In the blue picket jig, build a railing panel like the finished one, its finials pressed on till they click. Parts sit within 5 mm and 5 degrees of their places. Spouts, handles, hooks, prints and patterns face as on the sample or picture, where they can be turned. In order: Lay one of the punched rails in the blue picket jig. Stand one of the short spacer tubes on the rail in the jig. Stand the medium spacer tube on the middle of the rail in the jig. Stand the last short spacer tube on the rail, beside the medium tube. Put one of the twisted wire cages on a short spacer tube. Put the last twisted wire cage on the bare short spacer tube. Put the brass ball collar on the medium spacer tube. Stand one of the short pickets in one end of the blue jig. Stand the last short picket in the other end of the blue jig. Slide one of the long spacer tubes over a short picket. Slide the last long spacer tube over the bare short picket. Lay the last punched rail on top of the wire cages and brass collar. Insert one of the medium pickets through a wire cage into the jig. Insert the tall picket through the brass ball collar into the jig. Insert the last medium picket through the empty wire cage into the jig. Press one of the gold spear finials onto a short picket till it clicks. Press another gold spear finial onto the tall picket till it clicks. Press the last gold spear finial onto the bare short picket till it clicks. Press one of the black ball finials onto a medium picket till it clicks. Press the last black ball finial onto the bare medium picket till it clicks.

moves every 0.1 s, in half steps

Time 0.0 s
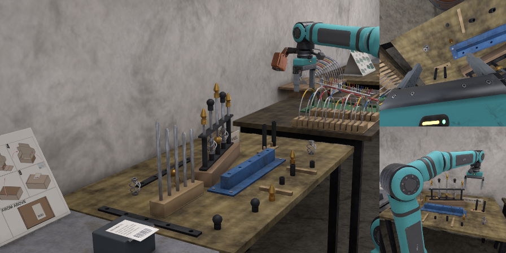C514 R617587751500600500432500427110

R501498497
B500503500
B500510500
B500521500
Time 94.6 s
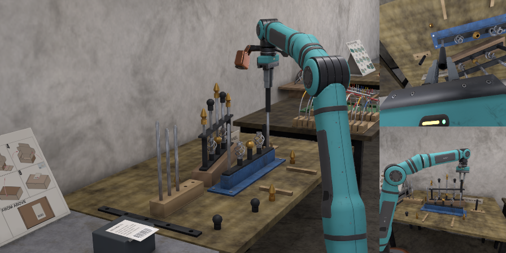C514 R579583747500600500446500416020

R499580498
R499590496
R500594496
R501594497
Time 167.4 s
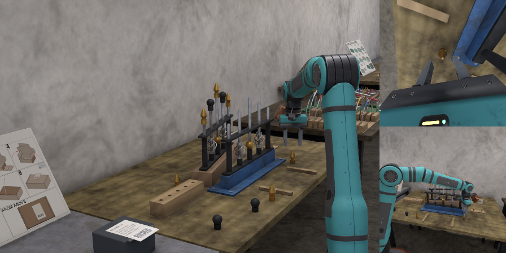C514 R605647745500600500400500505048

R499562496
R500568496
R501562497
R501554497
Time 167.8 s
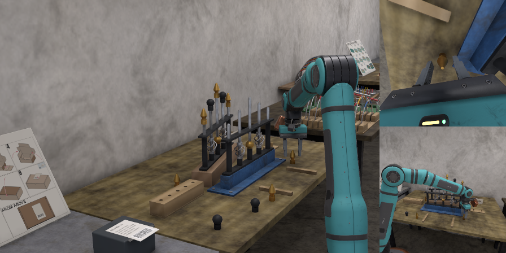C514 R605658745500600500400500505048

R499536498
R499520498
hold
hold
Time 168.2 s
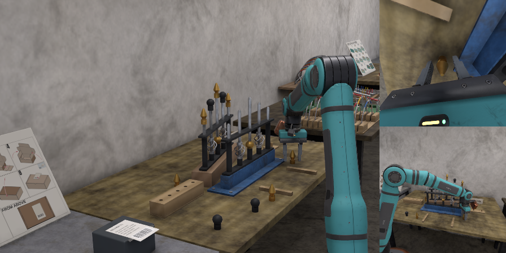C514 R605662745500600500400500505048

hold
R501496497500500500460
R501496497500500500460
R501496497500500500466
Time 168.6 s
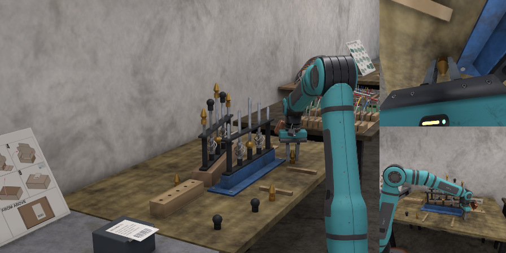C514 R605662745500600500400500505025

hold
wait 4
R499472498500498500500
R499446498500494500500
R499408498501488502500
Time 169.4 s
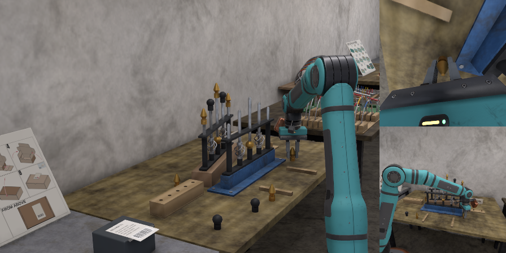C514 R605657745500600500400500503024

R499382496501484502500
R495364498501480502500
R490358497502478499500
R483358500502478499500
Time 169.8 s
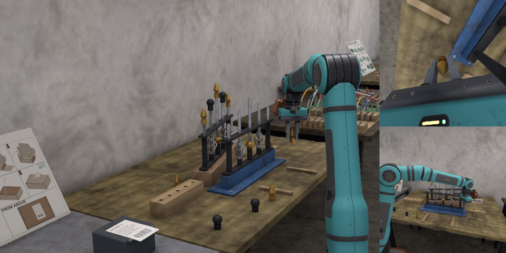C514 R604636745500600500400500492024

R477360501500478500500
R468360502501478502500
R462362502501476502500
R451364502501476502500
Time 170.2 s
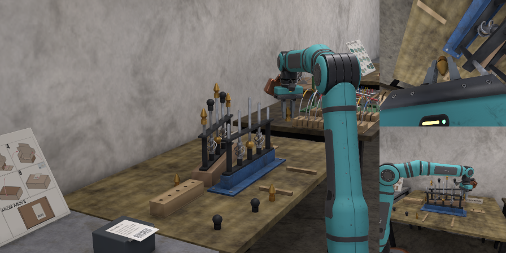C514 R599615745499600501402499480024

R443368503501476502500
R432374503500478500500
R427384505500478500500
R422414505501476502500
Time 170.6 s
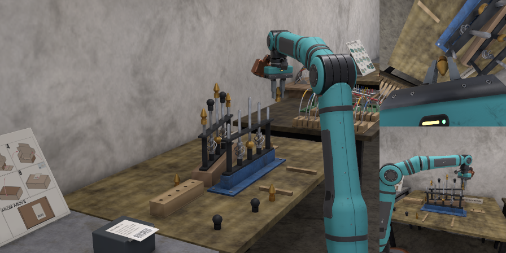C514 R587592746499600501406499465024

R427450505501474502500
R448494504501480502500
R472520500500486500500
R490524497
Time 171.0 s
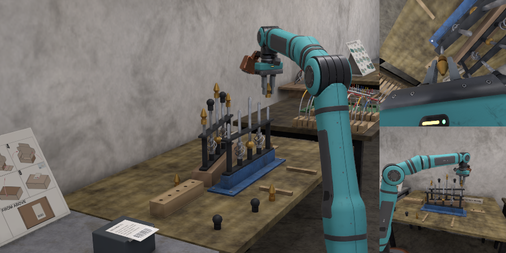C514 R579590747498600501410499455024

R499516496
hold
hold
R501498497
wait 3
